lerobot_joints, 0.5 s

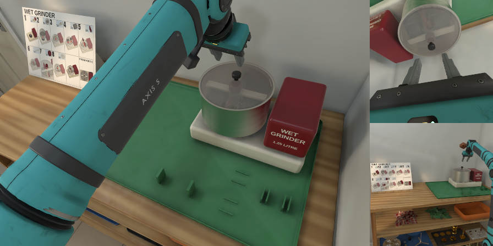R joints -10 7 70 0 73 0, 805 125 317, 50 8 -86, -17 99 0, 48. Base. Camera 383 -163 667, 43 50 -75, 67 -74 -10
{"j1.pos": -9.5, "j2.pos": 6.9, "j3.pos": 69.9, "j4.pos": 0.1, "j5.pos": 72.9, "j6.pos": -0.1, "grip.pos": 43, "forward.pos": 0.0, "left.pos": 0.0, "turn_left.pos": 0.0}

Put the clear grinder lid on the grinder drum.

{"j1.pos": -9.5, "j2.pos": 6.5, "j3.pos": 68.6, "j4.pos": 0.1, "j5.pos": 74.7, "j6.pos": -0.2, "grip.pos": 43, "forward.pos": 0.0, "left.pos": 0.0, "turn_left.pos": 0.0}
